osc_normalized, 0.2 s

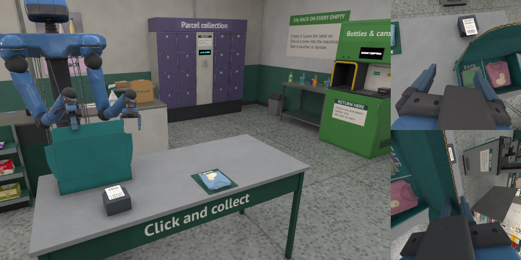R 526 29 369, 68 -2 -73, 73 -3 68, 22. L 475 334 308, 54 -20 -82, -35 -94 0, 92. Base. Camera 1968 9 830, -84 43 -34, 46 89 -1

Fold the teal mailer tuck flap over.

[-0.062, 0.002, -0.041, -0.010, -0.095, -0.001, 0.73, 0.000, 0.000, 0.000, 0.000, 0.000, 0.000, -0.95, 0.000, 0.000, 0.000]
